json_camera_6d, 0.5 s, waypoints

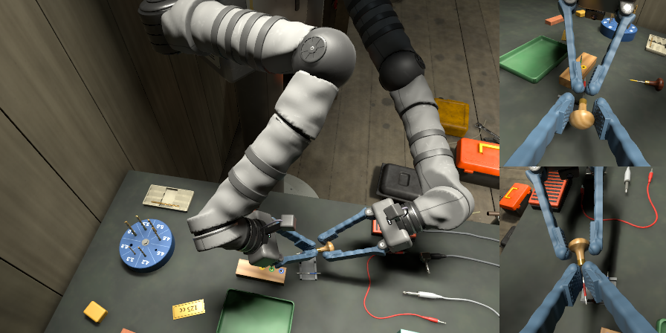R 127 182 777, 76 30 58, 15 79 -60, 1. L 170 175 780, -87 40 30, -15 -79 60, 22. Camera 806, -8 -60 -80
{"right": {"position": [0.127, 0.182, 0.777], "rotation": [0.630, -0.543, -0.555, 0.147, 0.785, -0.601], "gripper": 0.001}, "left": {"position": [0.170, 0.175, 0.780], "rotation": [-0.476, -0.476, -0.739, -0.148, -0.786, 0.601], "gripper": 0.022}}

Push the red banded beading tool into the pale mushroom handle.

{"right": {"position": [0.140, 0.180, 0.778], "rotation": [0.626, -0.544, -0.558, 0.146, 0.785, -0.601], "gripper": 0.000}, "left": {"position": [0.166, 0.176, 0.780], "rotation": [-0.474, -0.477, -0.740, -0.147, -0.786, 0.600], "gripper": 0.000}}
